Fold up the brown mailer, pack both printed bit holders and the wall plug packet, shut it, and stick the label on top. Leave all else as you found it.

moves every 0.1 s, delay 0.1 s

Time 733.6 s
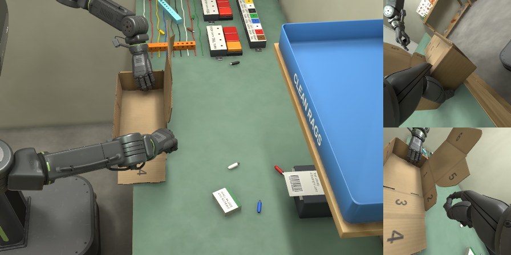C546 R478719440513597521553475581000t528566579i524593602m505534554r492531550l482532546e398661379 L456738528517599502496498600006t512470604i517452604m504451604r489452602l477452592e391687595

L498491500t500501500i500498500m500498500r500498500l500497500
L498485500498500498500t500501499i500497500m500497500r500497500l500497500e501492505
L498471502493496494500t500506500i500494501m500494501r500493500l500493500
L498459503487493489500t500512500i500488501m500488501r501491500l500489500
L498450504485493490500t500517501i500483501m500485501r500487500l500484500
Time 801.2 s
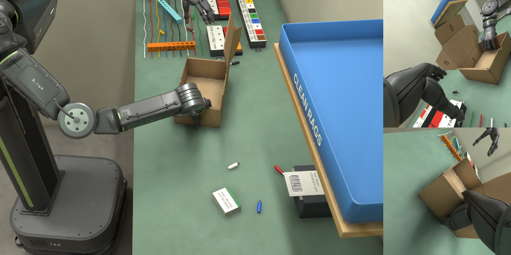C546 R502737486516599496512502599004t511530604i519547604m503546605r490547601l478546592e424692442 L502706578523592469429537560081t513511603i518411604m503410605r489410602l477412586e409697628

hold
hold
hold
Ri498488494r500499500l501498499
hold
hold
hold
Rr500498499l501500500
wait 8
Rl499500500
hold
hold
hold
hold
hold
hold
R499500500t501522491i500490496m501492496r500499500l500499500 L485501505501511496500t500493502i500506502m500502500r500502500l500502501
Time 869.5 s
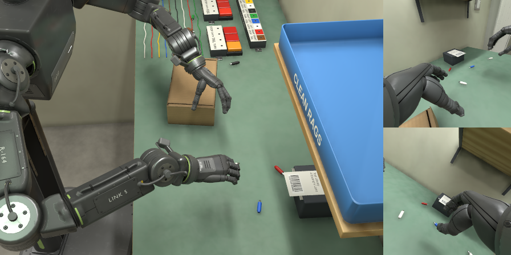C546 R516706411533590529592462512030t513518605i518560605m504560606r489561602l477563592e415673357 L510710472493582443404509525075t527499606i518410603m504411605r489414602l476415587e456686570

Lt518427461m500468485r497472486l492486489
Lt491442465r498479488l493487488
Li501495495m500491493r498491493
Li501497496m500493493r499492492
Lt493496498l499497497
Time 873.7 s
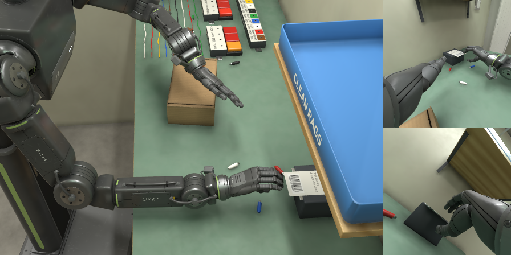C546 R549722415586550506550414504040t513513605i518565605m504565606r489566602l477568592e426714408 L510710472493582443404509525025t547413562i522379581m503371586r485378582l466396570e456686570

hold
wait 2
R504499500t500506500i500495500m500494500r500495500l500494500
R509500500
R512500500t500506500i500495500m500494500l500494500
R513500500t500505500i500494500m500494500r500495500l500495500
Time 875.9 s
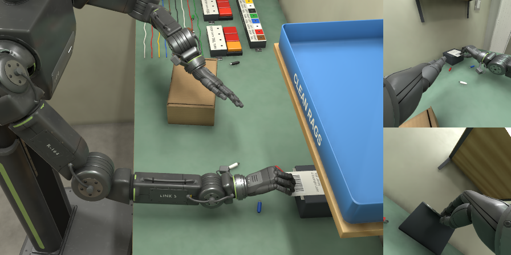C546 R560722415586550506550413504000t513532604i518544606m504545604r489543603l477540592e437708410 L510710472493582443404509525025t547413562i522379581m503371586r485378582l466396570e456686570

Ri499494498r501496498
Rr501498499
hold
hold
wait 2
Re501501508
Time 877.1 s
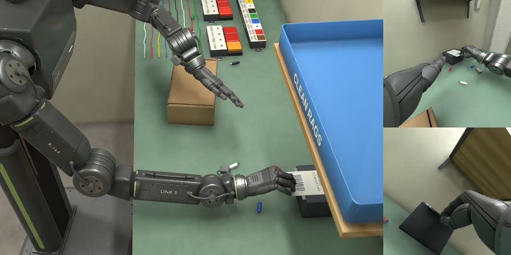C546 R560722415586550506550413504000t513533604i518545606m504545604r490543603l477540592e437709415 L510710472493582443404509525025t547413562i522379581m503371586r485378582l466396570e456686571

R497491499e500501507 L506502509502510494500
R497482499e498501498 L514505518504519488500
R497475499e496501488 L519506525506526484500
R497471499e496499482 L521506527506528482500
R496467499t499504499e497497477 L521505527506528482500
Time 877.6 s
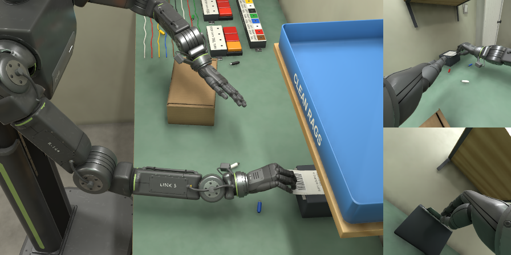C546 R560717415586551505550414504000t513533604i517543606m504545604r490542602l477540592e436709413 L514712478492586449413519546025t547413562i522379581m503371586r485378582l466396570e457677576

R496463499 L523506528506527482500
R494459500 L523507528506527482500
R490457505e496490464 L522507527506528482500
R481464518500501499500e491497479 L520506526506529482500
R473474534500502500500e487507497 L520506526506529482500
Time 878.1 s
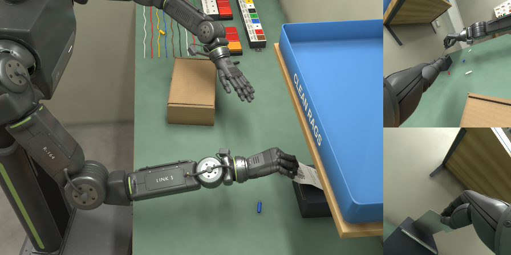C546 R557701416586550505550414503000t512533604i517542606m504545604r490541602l477540592e434706399 L524716491496592460446532578025t547413562i522379581m503371586r485378582l466395570e459675575

R468484546500504500500e483515514 L520506526506528481500
R466491553500504500500e483519527 L518507525505526483500
R466495554500504499500e482520535 L512505517504518488500
R466496555500504499500e484517533 L505502508
R466496554500504499500i500496499m500498499e489511523
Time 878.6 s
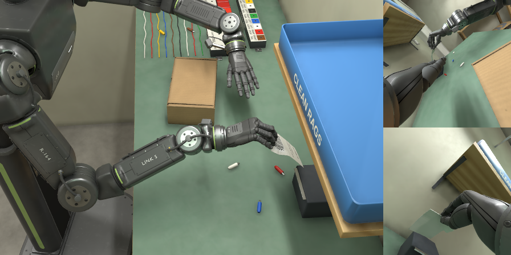C546 R544695436586550500550414501000t512533604i517542606m504545604r490541602l477540592e426714409 L532719501504594467485533593025t547413562i522379581m503371586r485378582l466395570e463677569

R466495554500505500500e495506513
R466495554501504500500e502501508
R468496550501504500500e506499505
R478498534e507498503
R488499517
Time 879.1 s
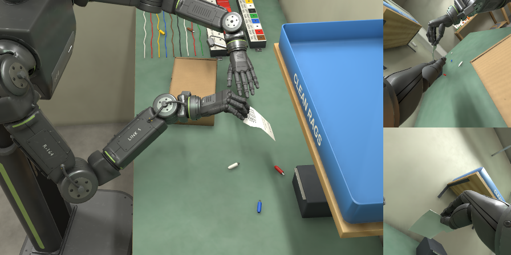C546 R529694458586550495550414497000t512533604i518542605m504545604r490541602l477540592e425715413 L532719501505594468486533593025t547413562i522379581m503371586r485378582l466395570e463677569

hold
hold
hold
hold
L499499500
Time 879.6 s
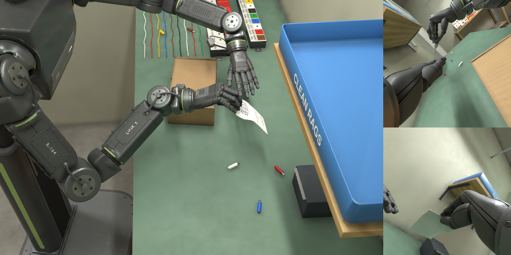C546 R527694460586550495550414497000t512533604i518542605m504545604r490541602l477540592e425715413 L532719501505595468486533593025t547413562i522379581m503371586r485378582l466395570e463677569

R499500498t501505498i500498499
L499499499
hold
hold
L499499499
hold
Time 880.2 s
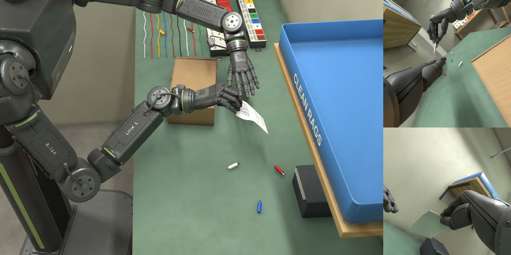C546 R528694460586550495550414497000t513532604i518541605m504545604r490541602l477540592e425715413 L532719501505595468486533593025t547413562i522379581m503371586r485378582l466395570e463677569

hold
B498503500
B492510500
B484520500
B476531499
B470540499
B465546499
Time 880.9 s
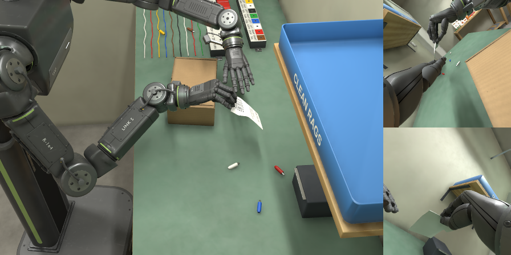C546 R521694469586550495550414496000t513532604i518541605m504545604r490541602l477540592e417715425 L526719510505595468486532594025t547413562i522379581m503371586r485378582l466395570e455677581

B462550500
B460553500
B460553499
B461550499
B465546499
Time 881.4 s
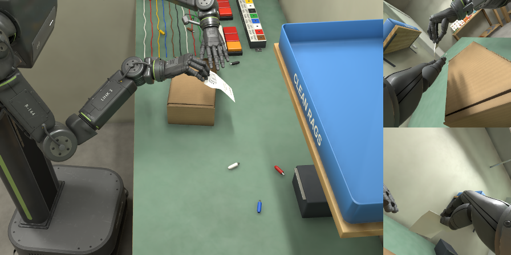C546 R503694498586550494550414497000t513532604i518541605m504545604r490541602l477540592e399715453 L508718539505594468486533593025t547413562i522379581m503371586r485378582l466395570e438677609

B470539500
B476531500
B484521500
B492511500
hold
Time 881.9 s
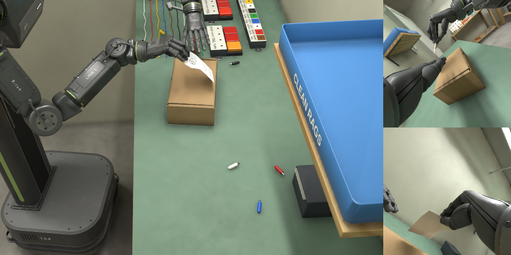C546 R492694516586550494550414497000t513532604i518541605m504545604r490541602l477540592e390715468 L497718557505594467487533593025t547413562i522379581m503371586r485378582l466395570e429677624

hold
hold
hold
hold
hold
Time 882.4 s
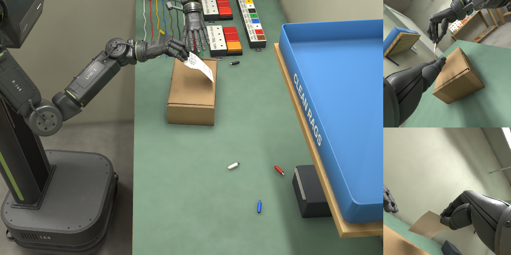C546 R492694515586550494550414496000t513532604i518541605m504545604r490541602l477540592e390715468 L497719556505595468486533594025t547413562i522379581m503371586r485378582l466395570e428677624

hold
hold
hold
hold
hold
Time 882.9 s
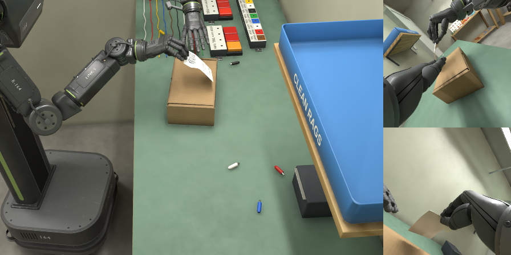C546 R492694515586550494550414496000t513532604i518541605m504545604r490541602l477540592e390715469 L497719557505595468486533594025t547413562i522379581m503371586r485378582l466395570e428677624

R499507503e503498497
R499514505e505497495
R499513505e504497495
hold
hold
hold
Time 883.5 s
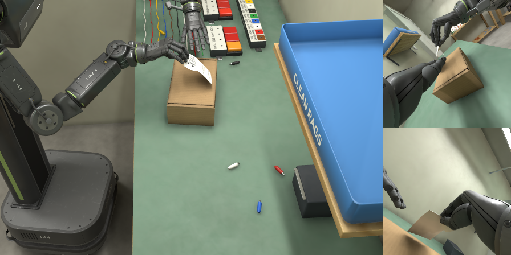C546 R492698517586550494550414496000t513532604i518541605m504545604r490541602l477540592e391714467 L497719557504595468486533594025t547413562i522379581m503371586r485378582l466395570e428677624

hold
R499506499
R499513499
R498518500
R496519500
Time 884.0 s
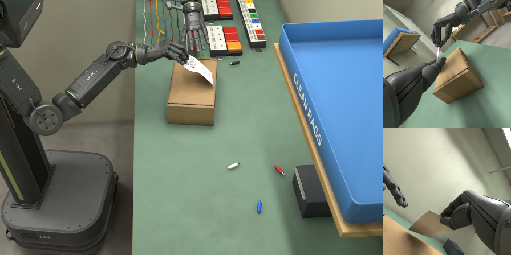C546 R492701517586550494550414496000t513533604i518541605m504545604r490541602l477540592e390715467 L497719557504595468486533594025t547413562i522379581m503371586r485378582l466395570e428677624

R493518500
R491518500
R490517500
R490517500 L499500496
R490518500 L500504480
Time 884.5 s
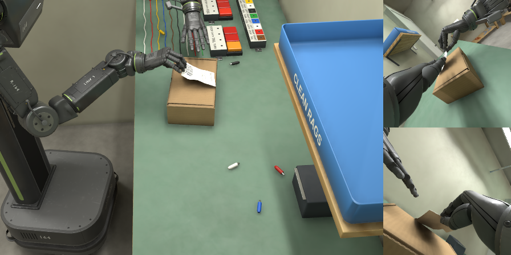C546 R489708517586550494550414496000t513533604i518541605m504545604r490541602l477540592e385716468 L497719557505595468486533594025t547413562i522379581m503371586r485378582l466395570e428677624

R491518500 L502510461
R492519500 L503514447
R494518499e497501498 L504515444
R496512499t502505499 L502517450
L501518460
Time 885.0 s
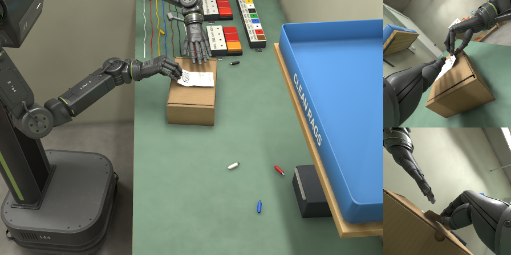C546 R486717518586550494550414496000t513532604i518541605m504544604r490541602l477540592e383717467 L499723540504595468486533594025t547413562i522379581m503371586r485378582l466395570e433680610

L500519474
L500519486
L499519494
R499500500 L499518498
Rt500506498m500501501r500498499 L499513499
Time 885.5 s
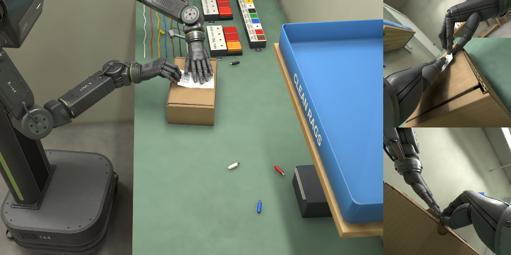C546 R486717517586550494550414496000t513532605i518542605m504544604r490542602l477540592e383717467 L500732530504594467486533593026t547413562i522379581m504370584r485378581l466395570e434684602

Lt500500501m500501501
Ri499497499r499500500 Lr500502502
Ri500498499r500499500 Lt499501502i500502502r499503503
Rt500508498r500501500 Lt501502503i500502503m500504504
Rt500506498 Li500503503m500504505r499502503
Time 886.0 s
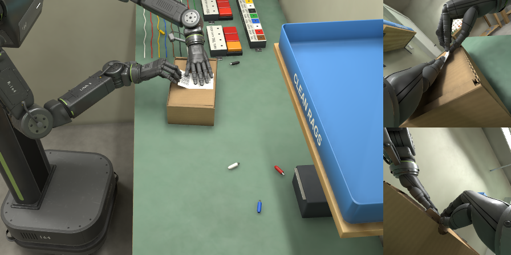C546 R486718518586550494550414496000t513531605i518540605m504545605r489541602l477540592e383717467 L500733530505594465487535593026t546411560i523378579m504368582r485376579l466395570e434685601

R499497500t500502499i499500500r500501500 Li500503504m500505505
R500496499t500500499i500501501l500501500 Lt502503504m500504505r499503504
R500495499t500499500i500503501m500502500r500501500l500502500 Li499503504m500505506r499505505
R500494499i500504501m500503500r500502500l500503500 Lt502503504m499504505
R500494499t500500499i500504501m500504500r500503500l500503500 Li499504504m499505506r499505506
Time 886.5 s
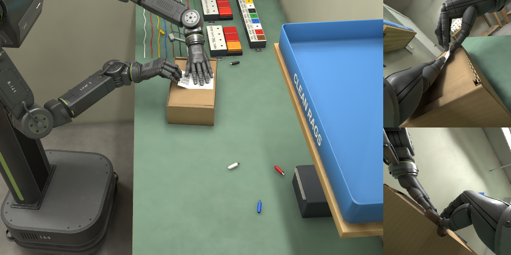C546 R486716518586550494550414496006t513526606i518542605m504546605r490542601l477541592e383717467 L500733530505594465486535593025t546412562i523379581m504369583r485377580l466395570e434685601

R500495500t500498499i500507500m500506500r500508500l500506500 Lt502503504m499506506r499504505
R498496500t500496498i500512500m500509500r500509500l499513500 Lt503504504m500506507
R496497500t499497498i500511500m500506501r500508500 Lr500505505
R494498500i500508500m500504501r500508501l500507500 Lt503504504r500505505
R493498500l501505500 Lt502503503m499506507
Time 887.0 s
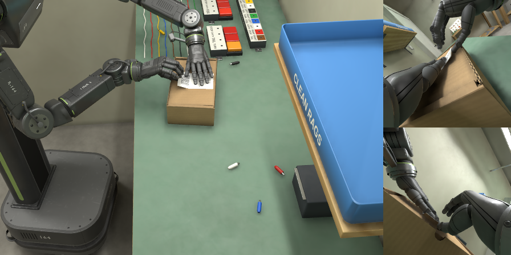C546 R486715518586550494550413496024t513518604i518554606m504555605r489553602l476554592e383717467 L500733530505593465487536593027t547414564i523379581m504370584r486378581l466395570e434685601

R493499500500500500500t500503499 Lt501501501r499505506
R495500500t500503501r500501500l500503500
R496500500t500503501 Lt500499499m500506507
R495500500 Lt499498497
R495500500 Lt498498497
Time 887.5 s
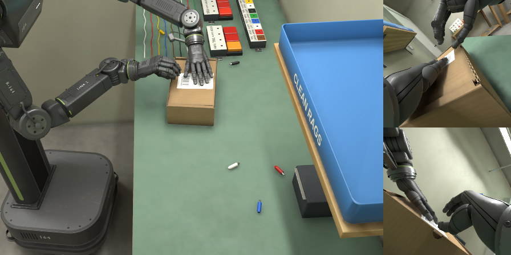C546 R484715518586550494550413496021t513522604i518556605m504555605r489556602l477558592e381718466 L500733530506593465487536593028t548415564i522379581m503369584r485377581l466395570e434685601

R494499499
R492494492500499503500 Li500504504
R492490483501498507500
R504489471503496515500e505491472 Lt499499500i500504505
R519492463504495522500e521481463 Lm500507507
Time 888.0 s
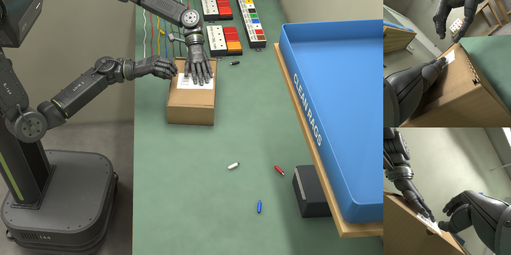C546 R481713513582557496556418497020t513523604i518556605m504555605r489556602l477558592e379717461 L500733530506593465487536593026t546413562i522379581m503369584r485377581l466395570e434685601

R531493459505493528500 Lt500499500
R535495460505492530500
R532498463505492529500 Lm500509508r500506506
R527502468504493525500 Lt501501500r500506506
R517508478503495517500
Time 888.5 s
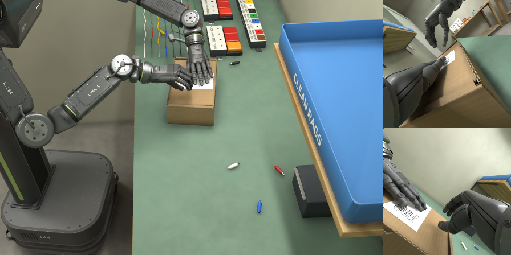C546 R494713497553584507584446501020t513523604i518556605m504555605r489556602l477558592e395703445 L500733530506593465487536592025t546412562i523379581m504371584r485378581l466395570e433685601

R509514489 Lt500501500i499503504m500507507r500507507
R502519497
R500520500 Li499504504
R499514501 Lt499499500i499506506
R500509500 Lt498499500m500507508
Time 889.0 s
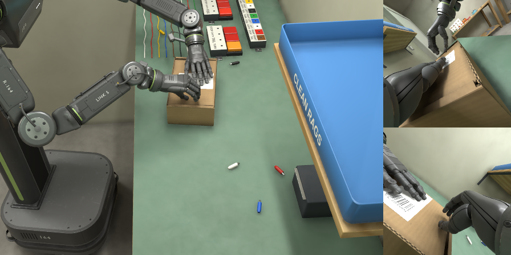C546 R496718495547588510588453502017t513526604i518556605m504555605r489556602l477558592e396702444 L500733530506593465487536592025t546413562i522380582m503371584r485378582l466395570e434685601

Lt499499500i500503502
R502506500t499494502 Lt501500500i500503503m501507508
Rt499493502 Li501503502m501509509r502506506
Rt499492502 L499506501504501501500i501503504
Rt499490502 L497501502509501502500
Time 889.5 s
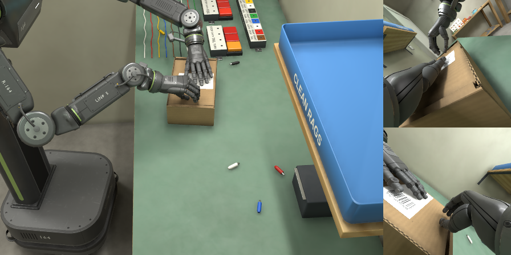C546 R496719495547588510588453502014t514529603i518556605m504555605r489556602l477558592e396702444 L500733530506593465487536593025t547413562i522380581m503371585r485378582l466395570e434685600

Rt498488502 L493497502513500502500i500503503m501509509e507484510
Rt498487503 L488495503515500502500m502509510
Rt498486503 L483497503513501502500r502506506
Rt498486503 L477499503510501502500i501502502m504509509r502506506
Rt498484502 L472502503i501503503r503506506
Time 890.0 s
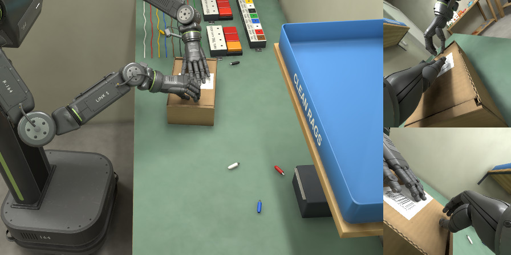C546 R496719495547588510588453502015t513528604i518556605m504555605r489556602l477558592e396702444 L495730531504597478486523596024t547413562i522382583m501371586r484380584l466395570e435679607

Rt498483502 L468504503i501502502m505510509r503504504
Rt498482502 L467505505m505508508r503503503
Rt498482502 L470505508i501501501m506508507r502502503
Rt498481502 L475505513i501500500m505507507
Rt497480502 L484504520r501502502
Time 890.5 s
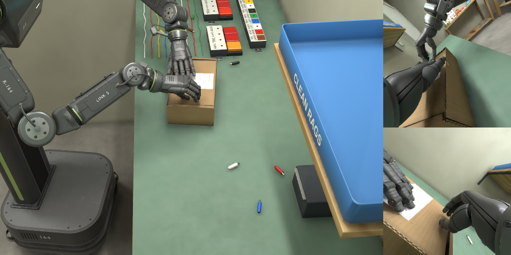C546 R497718495547588510588453502016t513527603i518556605m504555605r489556602l477558592e396702444 L484730533504598479485521597023t547413562i523383584m504372587r486380584l466395570e431680617

L494504525i501499500m504507507r501503503
Rt497479502 L507503522i500499500m502507507r501503503
Rt497478502 L518503516502501501500i500498498r500502502e505496495
Rt497477502 L525503508m500507507
Rt497476502 L529503503i499499498m497507507
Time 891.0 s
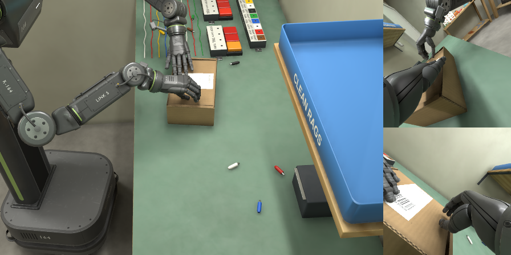C546 R497718495547588510588453502016t513527603i518556605m504555605r489556602l477558592e396702444 L486730540504598479487521597024t547413562i523380582m510372586r488380583l466395570e430679620

Rt497475502 L530503499m495507507r498502501
L531504498m493507507r497502501
Rt497474502 L532504498m492507507r497501501
Rt497474501 L531503497m492507507r497503503
L529503494m492507507
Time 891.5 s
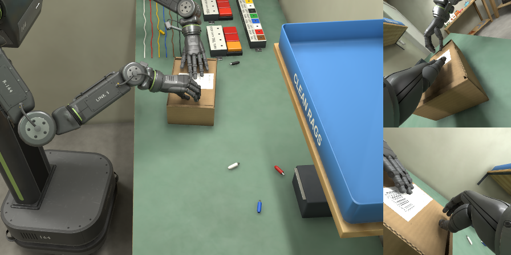C546 R497718495547588510588452502017t513526604i518556605m504555605r489556602l477558592e396702444 L499730540503598479488522597025t547413562i522380581m508371585r486379582l466395570e435679608

R499506500t497473501 L524503489m494508508r498503503
R499496500t497473501 L516504482m494508508r498503503
R498487500 L507504478m493508508
R498487499 L502504481r498503503
R499492499t498485498 Lm494509509
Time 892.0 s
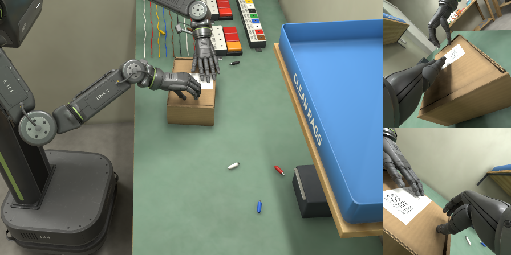C546 R496715495546588510588453502038t510505606i518556605m504555605r489556602l477558592e397701444 L506730533504597478487522597025t547413562i522380581m502371585r484380583l466395570e438677596

Rt501505500 Lm497509509r500502503
Rt502518500 L498504499r501502503
Rt502520500 Lm499508508r502501502
R500500500t502515499 Lr502500501
Rt501508499 Lm500508508
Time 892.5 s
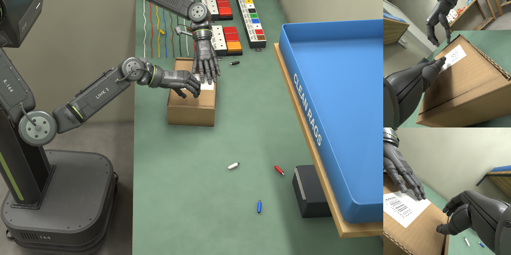C546 R496714495547588510588453502024t512519605i518556605m504555605r489556602l477558592e397701443 L506730532504597478487522597024t547413562i522380581m501371586r484379583l466395570e438677596

Lr502500500
Lm501508508
R500500500
Lm502507508
hold
R500500499 Lr501500499
Lm502507508
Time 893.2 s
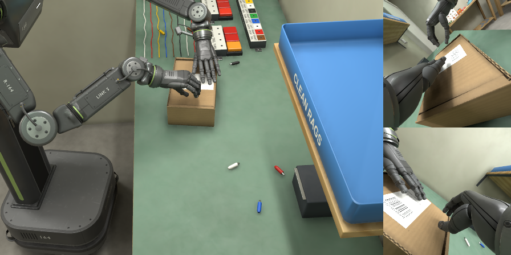C546 R497714495547588510588453502020t513523605i518556605m504555605r489556602l477558592e397701444 L506730532504597478486522596025t547413562i522380581m502371586r485379583l466395570e438677596

Lm502506507r501499499
R498491497t500495500i500506500m500506500r500506500l500506500 L497497499m502507507r501499498
R496474494t500489500i500511500m500511500r500511500l500510500e505488489 L495485500503501501500m502508508
R488464484500498498500t500484500i500516500m500515500r500512500l500516500 L492474505502501501500m502507507r501500498
R477467469500495496500t500482500i500517500m500517500r500517500l500516498 L488466516500500501500m503504504r499498497e499486535
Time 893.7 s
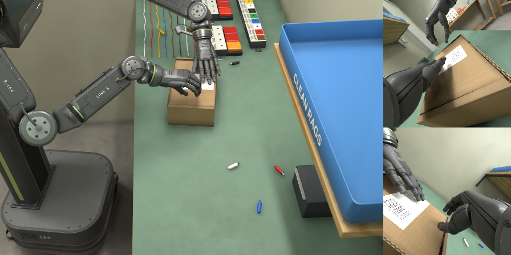C546 R496710494547588510588453502034t513516605i518563606m504563605r489563602l477565592e398698440 L506727532503598479486521597022t547413562i522380581m503375591r486380584l466395570e439676599

R467477456501492494500t500484500i500515500m500515500r500516500l500513497 L483467530498500500500m500497497
R461485449501491494500l500507497 L480475544497500500500m499495495r499498497
R460488447501490494500 L479482553497500500500m499495494
R460489446500490494500 L479487558496500500500m499496496
R468491456500492495500 L480488560496500500500
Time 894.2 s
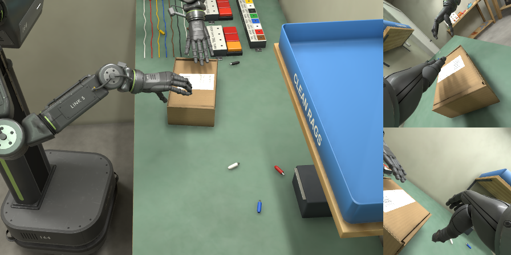C546 R483701474552584516583446511070t513498605i518580606m504580606r489581602l477579590e378685418 L499716547504597476486524596024t547413562i522380581m504373587r486380585l466395570e432673621

R480494474500495497500m500501500 L479488560496501500500e473495545
R491498490 L479488560496500500500m500500499e472492543
L480489560496500500500m500499498
L480489560496500500500
L479488559496501500500m500499498
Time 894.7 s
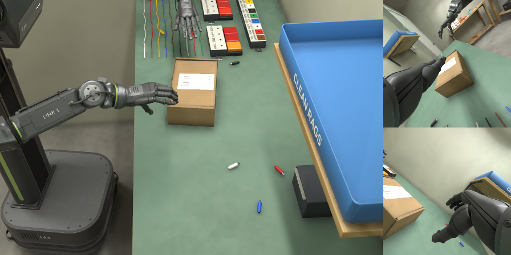C546 R477699465554582520581443516070t513498605i518580606m504581606r489581602l477579590e371678413 L490711572505595471486530594024t547413562i522380581m504372587r486380585l466395570e419671639

L482489549
L489493530
L495497513
hold
R500500499
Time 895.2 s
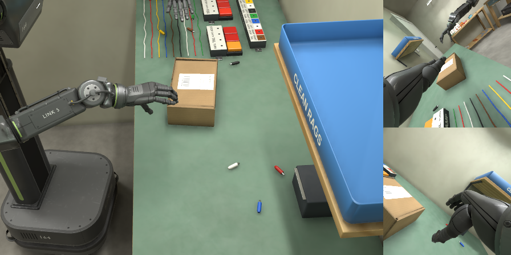C546 R477699465554582519581443516070t513498605i518580606m504581606r489581602l477579590e371678413 L484708586505595468487533594024t547413562i522380581m504373588r486380585l466395570e412669646

hold
hold
hold
R497499501
hold
hold
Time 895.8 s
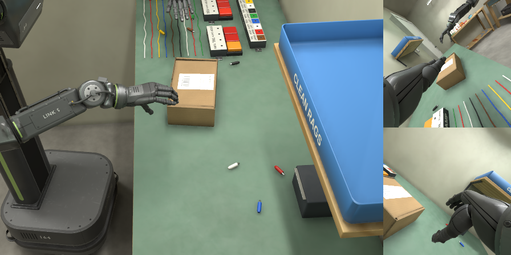C546 R477699465554582519581443516070t513498605i518580606m504581606r489581602l477579590e371678413 L484708587505595468487532594024t547413562i522380581m504373588r486380585l466395570e412669646

L499499501
R499499500
hold
hold
hold
hold
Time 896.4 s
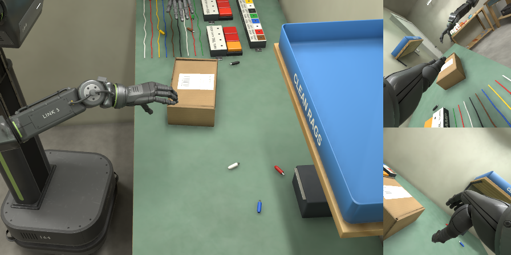C546 R477699465554582519581443516070t513498605i518580606m504581606r489581602l477579590e371678412 L484708587505595468487532594024t547413562i522380581m504373588r486380585l466395570e412668646

hold
hold
hold
hold
hold
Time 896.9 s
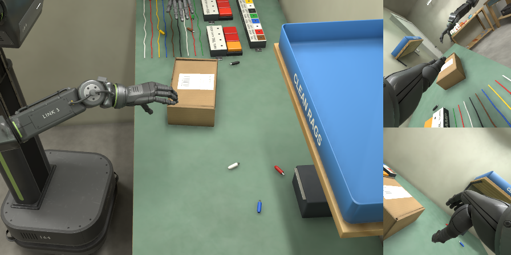C546 R477699465554582519581443516070t513498605i518580606m504581606r489581602l477579590e371678412 L484708587505595468487532594024t547413562i522380581m504373588r486380585l466395570e412668646

done
